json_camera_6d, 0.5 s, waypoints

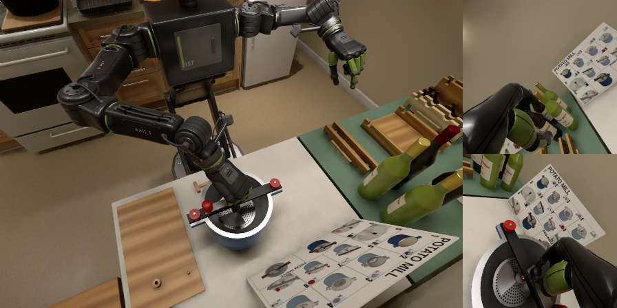R 12 113 614, -1 59 81, 82 46 -33, 6, tips 16 33 124, 16 62 125, 7 45 63, -10 43 56, -22 42 51. L 336 -212 669, 28 81 51, -34 -41 84, 31, tips 15 -15 124, 16 -78 126, 6 -43 74, -10 -40 66, -21 -39 60. Base. Camera 759, 0 -58 -81
{"right": {"position": [0.012, 0.113, 0.614], "rotation": [0.567, -0.664, 0.488, 0.824, 0.464, -0.325], "gripper": 0.006, "thumb": [0.016, 0.033, 0.124], "index": [0.016, 0.062, 0.125], "middle": [0.007, 0.045, 0.063], "ring": [-0.010, 0.043, 0.056], "little": [-0.022, 0.042, 0.051]}, "left": {"position": [0.336, -0.212, 0.669], "rotation": [-0.898, 0.408, -0.164, -0.342, -0.413, 0.844], "gripper": 0.031, "thumb": [0.015, -0.015, 0.124], "index": [0.016, -0.078, 0.126], "middle": [0.006, -0.043, 0.074], "ring": [-0.010, -0.040, 0.066], "little": [-0.021, -0.039, 0.060]}, "base": [0.000, 0.000, 0.000]}

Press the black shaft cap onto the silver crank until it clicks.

{"right": {"position": [0.012, 0.115, 0.616], "rotation": [0.567, -0.664, 0.488, 0.824, 0.464, -0.326], "gripper": 0.000, "thumb": [0.017, 0.043, 0.121], "index": [0.017, 0.051, 0.122], "middle": [0.007, 0.045, 0.063], "ring": [-0.010, 0.043, 0.056], "little": [-0.022, 0.042, 0.050]}, "left": {"position": [0.336, -0.212, 0.669], "rotation": [-0.899, 0.407, -0.162, -0.340, -0.413, 0.845], "gripper": 0.031, "thumb": [0.015, -0.015, 0.124], "index": [0.016, -0.078, 0.126], "middle": [0.006, -0.043, 0.074], "ring": [-0.010, -0.041, 0.066], "little": [-0.021, -0.039, 0.059]}, "base": [0.000, 0.000, 0.000]}
